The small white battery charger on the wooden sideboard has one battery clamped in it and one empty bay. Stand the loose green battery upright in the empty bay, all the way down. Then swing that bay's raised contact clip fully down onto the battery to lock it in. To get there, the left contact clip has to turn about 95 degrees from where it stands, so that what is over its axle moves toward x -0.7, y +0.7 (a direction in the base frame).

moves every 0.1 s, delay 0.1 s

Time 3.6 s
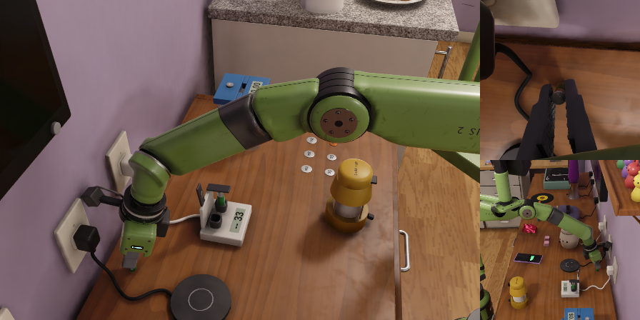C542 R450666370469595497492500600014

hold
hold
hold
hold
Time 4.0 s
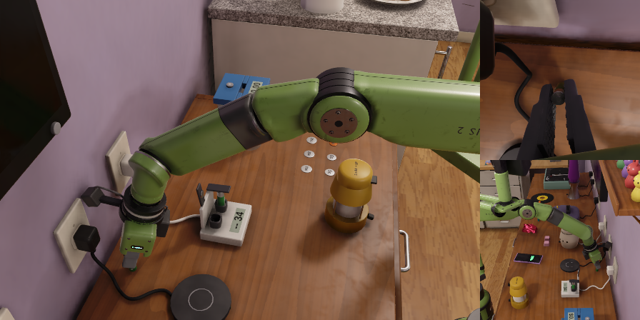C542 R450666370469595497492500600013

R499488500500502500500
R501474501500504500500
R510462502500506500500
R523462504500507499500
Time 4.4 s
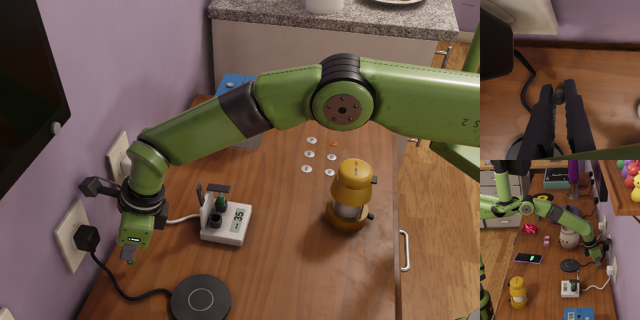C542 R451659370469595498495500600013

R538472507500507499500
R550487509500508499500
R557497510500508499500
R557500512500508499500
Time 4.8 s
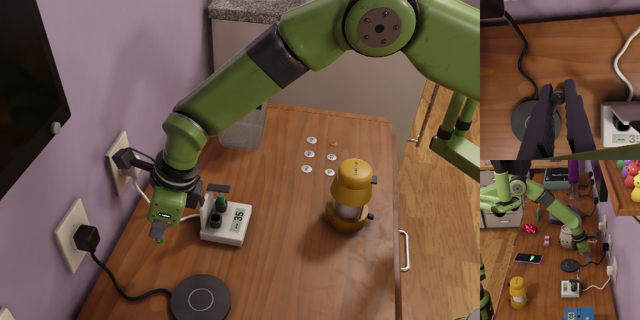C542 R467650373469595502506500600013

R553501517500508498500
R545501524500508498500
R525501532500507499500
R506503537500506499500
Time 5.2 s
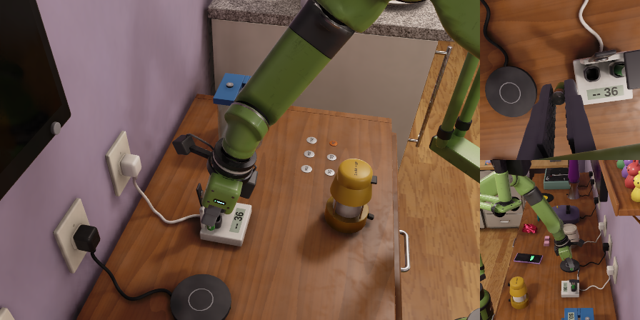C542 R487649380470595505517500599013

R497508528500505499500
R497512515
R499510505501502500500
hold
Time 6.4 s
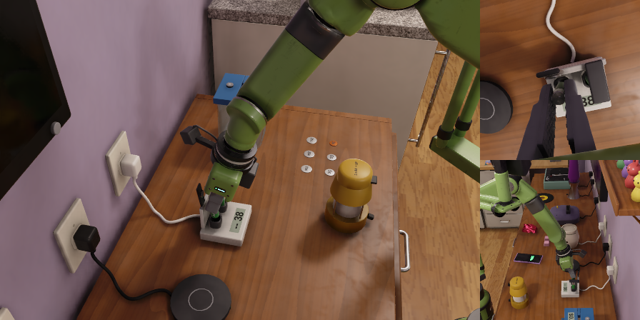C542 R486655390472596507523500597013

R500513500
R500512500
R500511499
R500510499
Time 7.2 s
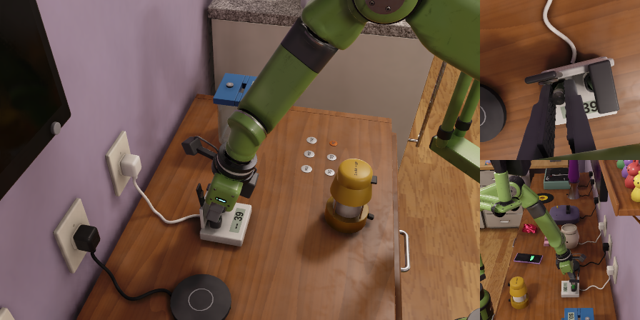C542 R486660390471595507523500597013

R500504500
R500501500500500500511
R500500500
hold
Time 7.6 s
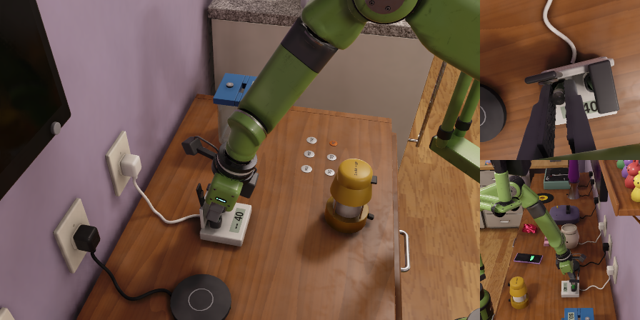C542 R486660390471595507523500597014

hold
R500498500
R500489500
R500479500500500500476
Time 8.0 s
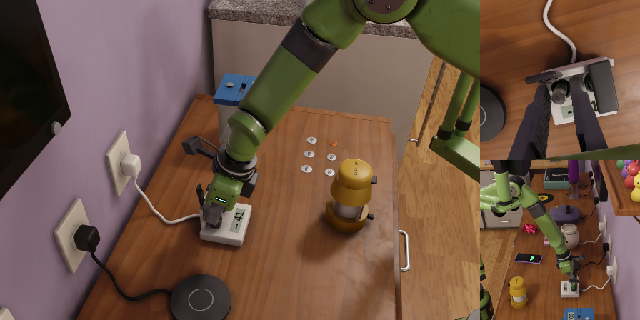C542 R486660390471595507523500597024

R499469500
R497464501500500501500
R491466502
R484473504
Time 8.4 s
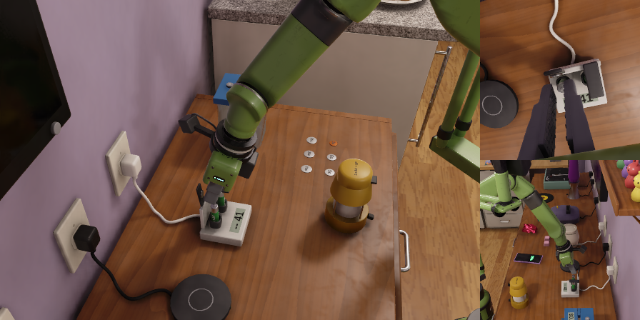C542 R485647391470595507523500597005

R479484505
R477493505
R481503504
R486509503
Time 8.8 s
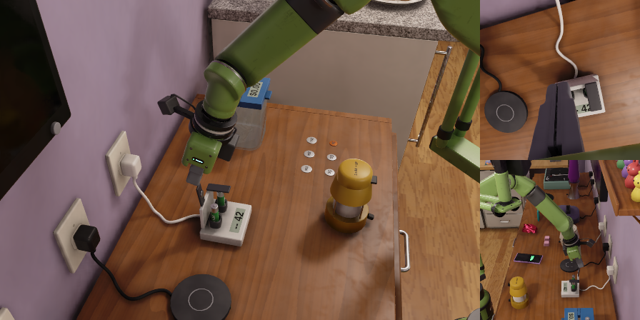C542 R477641393470595507523500597000

R494513502
R499513500
R501508500
hold
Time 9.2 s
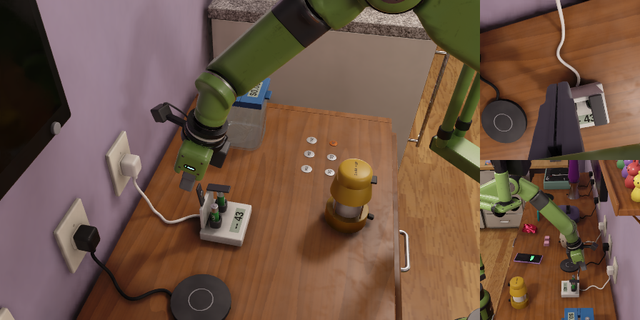C542 R475646393470595507523500597000

hold
R505499499
R511498498
R515499497
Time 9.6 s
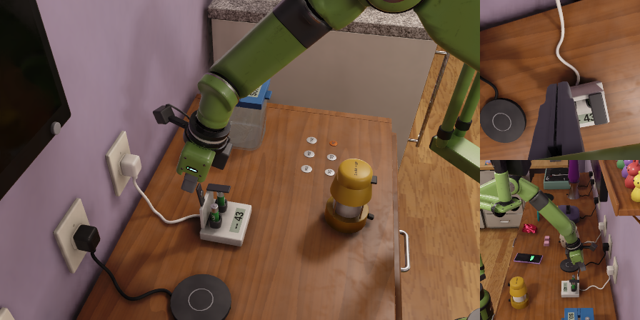C542 R476646393470595507523500597000

R516501496
R516504496
R515506496
R514509497
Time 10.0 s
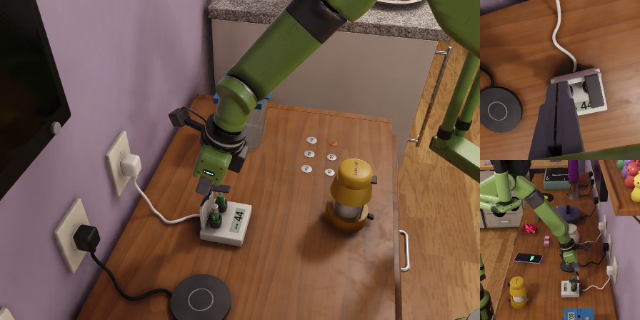C542 R482647391470595507523500597000

R511512497
R508513498
R505512499
R503509500
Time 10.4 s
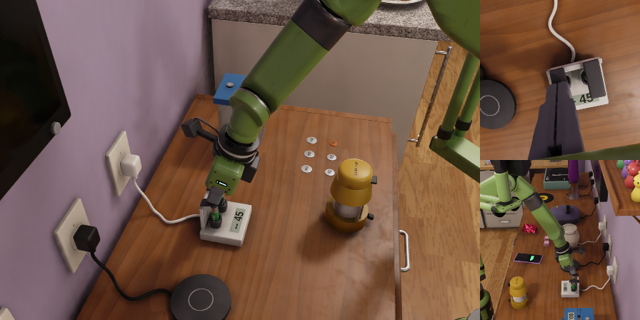C542 R487651390470595507523500597000

R501507500
R501507500
R501508500
hold
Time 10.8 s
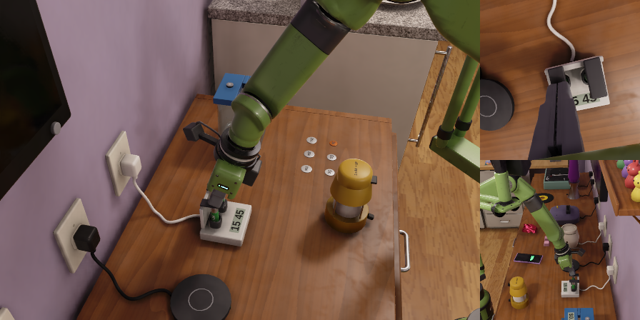C542 R487653390470595507523500597000

hold
R501505500
R501503500
R501502500
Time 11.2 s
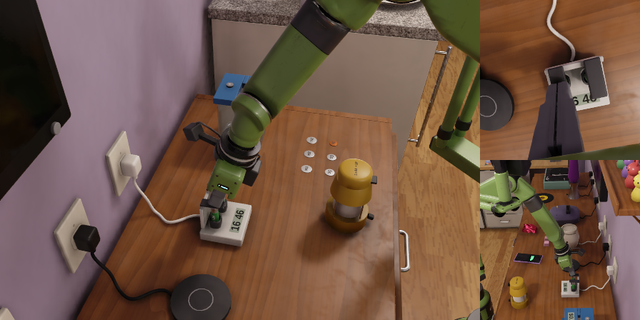C542 R487653390470595507523500597000

R501500500
R501498500
R501495500
R501487500
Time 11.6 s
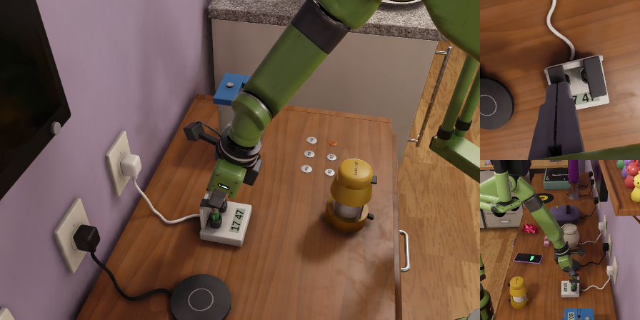C542 R487652390470595507523500597000

R504479499500500500540
R510469497500500500540
R517463496500500500540
R520461496500500500540
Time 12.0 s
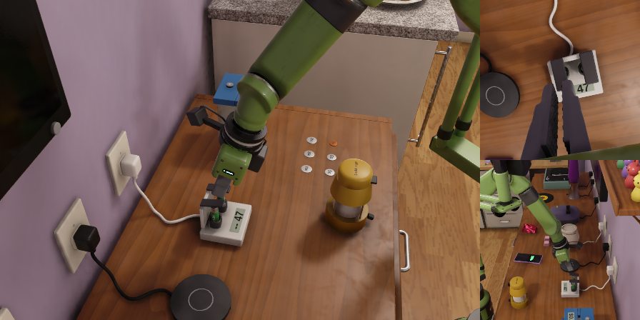C542 R490642389470595507523500597015

R519464496500500500540
R515473497500500500535
R510481498
R505491499
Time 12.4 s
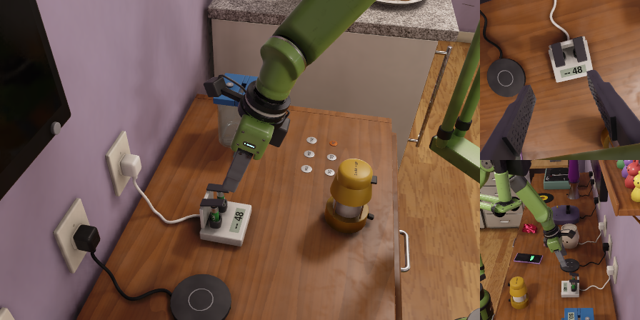C542 R497629388470595507523500597070

R502497499
hold
hold
hold
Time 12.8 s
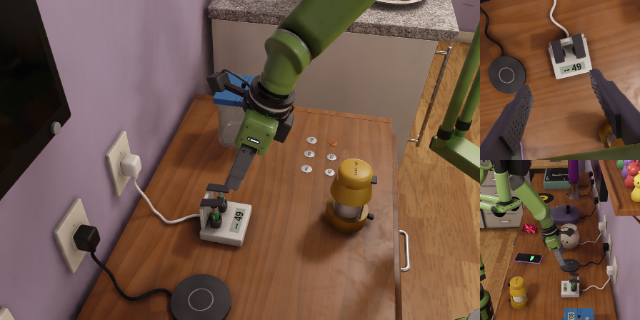C542 R498628388470595507523500597071

R493510502500500500460
R485521504500500500460
R478531505500500500460
R476536505500500500460
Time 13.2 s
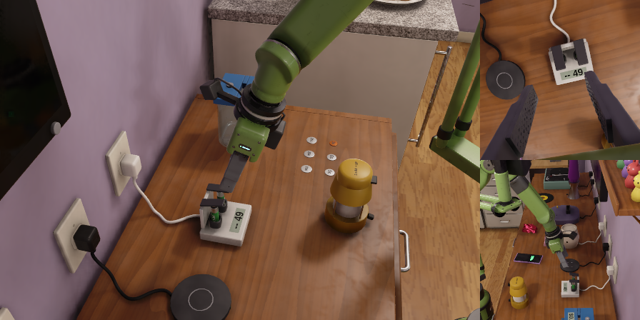C542 R494633389470595507523500597052

R481534504500500500460
R488529503500500500470
R494523501
R498519500
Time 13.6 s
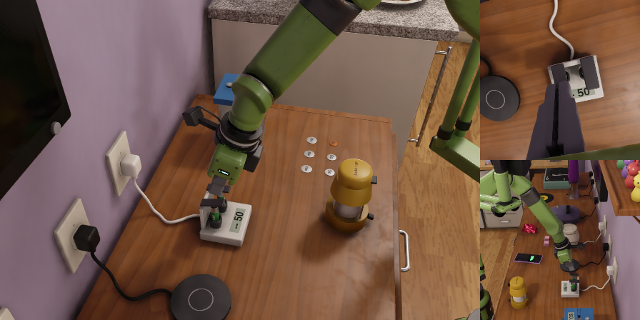C542 R487645390470595507523500597002

R500516500
R500513500
R500509500
R500506500
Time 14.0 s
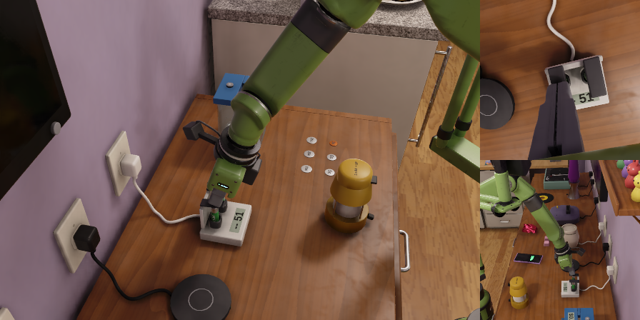C542 R487652390470595507523500597000

R500507500
R500508500
hold
hold
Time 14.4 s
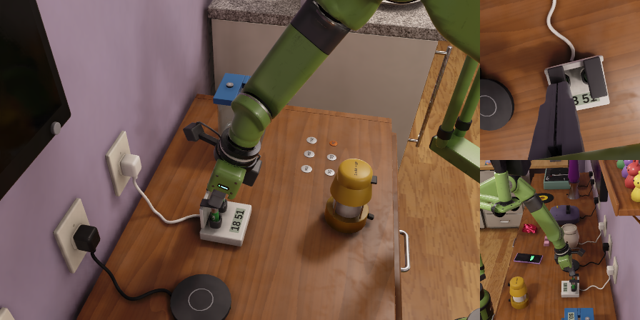C542 R487653390470595507523500597000

R500505500
R500503500
R500501500
R500500500
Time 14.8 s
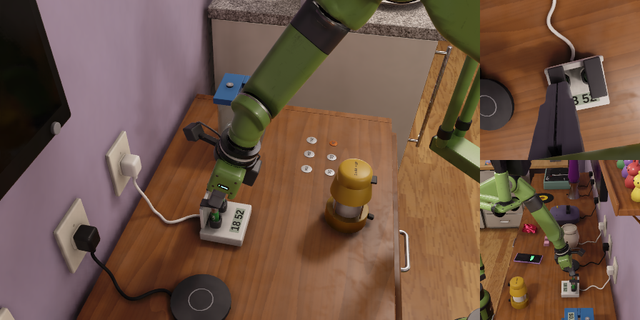C542 R487653390470595507523500597000

R500498500
R500495500
R502487500
R505479499500500500540
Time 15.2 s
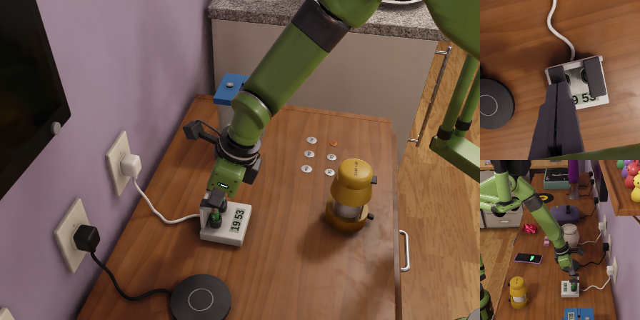C542 R487651390470595507523500597000

R511470498500500500540
R517463496500500500540
R520461495500500500540
R519464496500500500540
